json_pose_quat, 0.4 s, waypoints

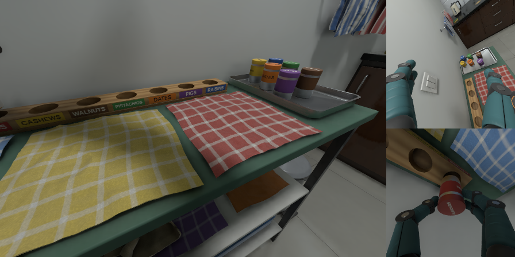R 590 201 108, 27 21 -94, -61 79 0, 40, tips 0 -29 145, 12 28 147, -12 29 147. L 468 -160 499, 25 -87 -43, -78 8 -62, 126, tips 0 75 145, 12 -74 147, -12 -74 147. Base. Head -26 34. Camera 181 -39 175, 75 -37 -55, -44 -90 0
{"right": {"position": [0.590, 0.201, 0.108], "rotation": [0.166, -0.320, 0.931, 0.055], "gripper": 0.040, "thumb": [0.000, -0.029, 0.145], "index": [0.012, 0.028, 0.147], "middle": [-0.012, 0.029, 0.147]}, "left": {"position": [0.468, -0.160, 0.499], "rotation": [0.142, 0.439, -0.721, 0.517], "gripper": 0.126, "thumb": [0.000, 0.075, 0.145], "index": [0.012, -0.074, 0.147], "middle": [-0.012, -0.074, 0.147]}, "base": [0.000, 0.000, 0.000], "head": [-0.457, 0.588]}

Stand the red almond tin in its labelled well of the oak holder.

{"right": {"position": [0.588, 0.204, 0.100], "gripper": 0.026, "thumb": [0.000, -0.012, 0.140], "index": [0.012, 0.015, 0.143], "middle": [-0.012, 0.015, 0.143]}}
